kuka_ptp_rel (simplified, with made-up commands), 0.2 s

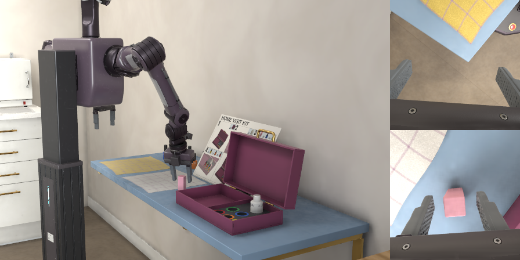R joints 68 119 -127 129 -23 -15 58, 189 -396 63, 24 10 -97, 38 -93 0, 55. L joints 114 75 -129 139 -75 -8 76, 296 269 181, 0 0 -100, -96 -27 0, 110. Torso joints 813. Base. Camera -1158 -1817 607, 70 70 -18, 71 -71 0

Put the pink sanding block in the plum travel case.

R: PTP_REL {A1 0.07, A2 -0.33, A3 -0.09, A4 -0.19, A5 0.03, A6 -0.02, A7 0.17}
R: GRIP(18.7)
L: PTP_REL {A1 0.00, A2 -0.07, A3 0.01, A4 -0.02, A5 0.01, A6 0.03, A7 0.04}
